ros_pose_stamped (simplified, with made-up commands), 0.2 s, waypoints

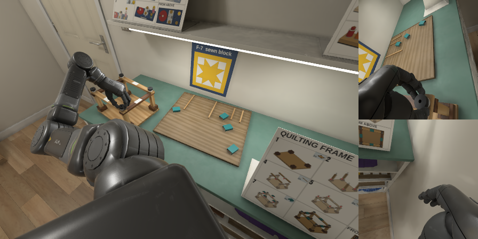R 277 -376 204, -25 4 -97, 95 -16 -26, 96, tips 15 -12 123, 21 106 124, 4 106 125, -13 107 122, -28 104 102. L 29 664 171, 1 0 -100, -87 50 -1, 20, tips 16 -30 125, 24 -65 125, 6 -64 126, -10 -41 56, -22 -41 51. Base. Head 62 46. Camera 27 72 618, 33 62 -72, 88 -47 0
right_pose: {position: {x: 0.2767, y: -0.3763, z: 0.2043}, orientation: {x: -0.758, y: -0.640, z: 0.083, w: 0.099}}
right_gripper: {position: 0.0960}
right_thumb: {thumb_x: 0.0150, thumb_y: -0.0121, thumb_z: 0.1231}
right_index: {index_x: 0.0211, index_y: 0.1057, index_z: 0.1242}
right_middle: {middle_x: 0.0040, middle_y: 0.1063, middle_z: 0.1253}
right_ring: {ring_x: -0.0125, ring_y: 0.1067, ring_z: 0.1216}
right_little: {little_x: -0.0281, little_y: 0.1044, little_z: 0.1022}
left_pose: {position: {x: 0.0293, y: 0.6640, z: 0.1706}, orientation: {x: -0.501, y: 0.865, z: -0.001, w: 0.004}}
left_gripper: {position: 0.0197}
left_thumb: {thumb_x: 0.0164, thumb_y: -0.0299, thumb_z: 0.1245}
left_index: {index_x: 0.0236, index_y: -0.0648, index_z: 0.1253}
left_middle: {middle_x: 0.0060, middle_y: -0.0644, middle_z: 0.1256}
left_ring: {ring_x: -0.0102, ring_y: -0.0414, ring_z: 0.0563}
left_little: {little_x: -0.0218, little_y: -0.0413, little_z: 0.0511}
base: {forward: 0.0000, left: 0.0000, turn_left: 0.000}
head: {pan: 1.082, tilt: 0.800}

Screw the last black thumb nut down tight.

right_pose: {position: {x: 0.2768, y: -0.3762, z: 0.2040}, orientation: {x: -0.758, y: -0.640, z: 0.083, w: 0.100}}
left_pose: {position: {x: 0.0299, y: 0.6635, z: 0.1708}, orientation: {x: -0.502, y: 0.865, z: -0.001, w: 0.003}}
left_gripper: {position: 0.0061}
left_thumb: {thumb_x: 0.0174, thumb_y: -0.0299, thumb_z: 0.1245}
left_index: {index_x: 0.0236, index_y: -0.0658, index_z: 0.1253}
left_middle: {middle_x: 0.0060, middle_y: -0.0644, middle_z: 0.1266}
left_ring: {ring_x: -0.0092, ring_y: -0.0404, ring_z: 0.0573}
left_little: {little_x: -0.0217, little_y: -0.0403, little_z: 0.0521}
base: {forward: 0.0000, left: 0.0001, turn_left: 0.000}
